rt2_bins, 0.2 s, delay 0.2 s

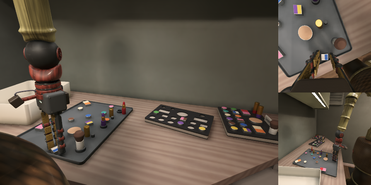R 399 204 30, 0 0 -100, -34 -94 0, 37. Base. Camera 80 -189 350, 89 34 -31, 37 -93 2

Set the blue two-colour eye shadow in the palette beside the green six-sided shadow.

0 128 128 128 128 128 128 223 128 128 128
